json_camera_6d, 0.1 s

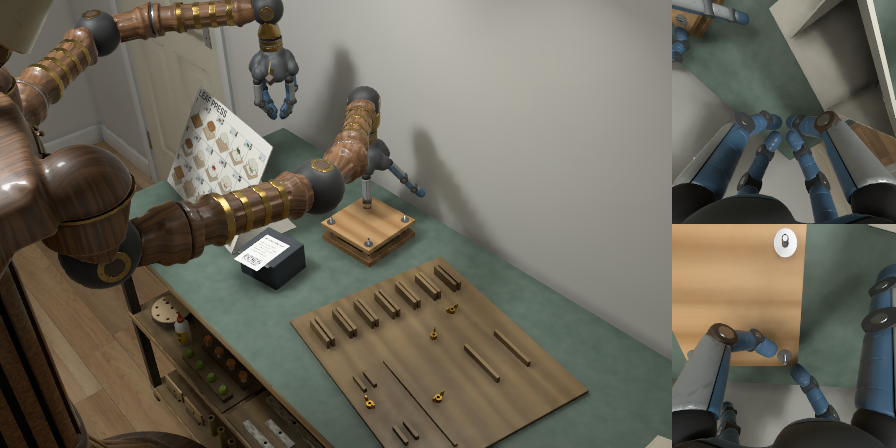R 82 -67 1965, 5 80 60, 2 -61 80, 32, tips 0 -26 163, 142 0 161, 0 26 163, -141 0 162. L -155 -304 2004, 5 80 60, -70 45 -55, 16, tips 0 18 179, 18 0 179, 0 -18 178, -18 0 179. Base. Camera 1193, -5 -80 -60
{"right": {"position": [0.082, -0.067, 1.965], "rotation": [-0.998, 0.030, 0.048, 0.020, -0.605, 0.796], "gripper": 0.032, "thumb": [0.000, -0.026, 0.163], "index": [0.142, 0.000, 0.161], "middle": [0.000, 0.026, 0.163], "ring": [-0.141, 0.000, 0.162]}, "left": {"position": [-0.155, -0.304, 2.004], "rotation": [0.708, 0.393, -0.586, -0.704, 0.454, -0.546], "gripper": 0.016, "thumb": [0.000, 0.018, 0.179], "index": [0.018, 0.000, 0.179], "middle": [0.000, -0.018, 0.178], "ring": [-0.018, 0.000, 0.179]}, "base": [0.000, 0.000, 0.000]}

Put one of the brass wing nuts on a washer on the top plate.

{"right": {"position": [0.082, -0.084, 1.946], "rotation": [-0.998, 0.031, 0.048, 0.020, -0.606, 0.795], "gripper": 0.032, "thumb": [0.000, -0.026, 0.163], "index": [0.147, 0.000, 0.157], "middle": [0.000, 0.026, 0.163], "ring": [-0.146, 0.000, 0.157]}, "left": {"position": [-0.155, -0.304, 2.004], "rotation": [0.708, 0.393, -0.586, -0.704, 0.454, -0.546], "gripper": 0.016, "thumb": [0.000, 0.018, 0.179], "index": [0.018, 0.000, 0.179], "middle": [0.000, -0.018, 0.178], "ring": [-0.018, 0.000, 0.179]}, "base": [0.000, 0.000, 0.000]}
